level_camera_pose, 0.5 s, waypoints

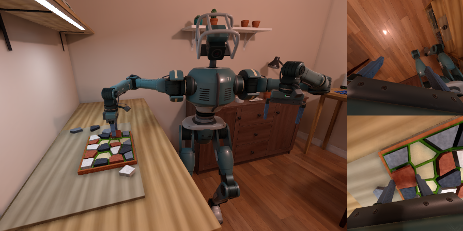R -323 405 826, -1 100 0, 18 0 -98, 54. L 467 277 683, 0 100 1, -90 0 43, 110. Base. Camera 462, 0 36 93, 100 1 0
R419601456499600500518500402054 L617569421500600501410500543110 B500500500

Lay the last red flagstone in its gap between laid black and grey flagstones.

R419604456499600500518500402069 L617569421499600500410499543110
